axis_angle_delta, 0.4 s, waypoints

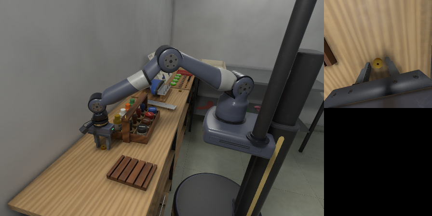R 588 345 14, 0 -1 -100, 99 11 0, 44. Base. Camera 121 884 564, 29 -84 -45, -93 -35 5

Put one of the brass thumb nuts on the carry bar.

position: 0.0 0.0 0.0; rotation: -0.09 0.07 0.99 0.5; gripper: 0.3
base: 0.0 0.0 0.0
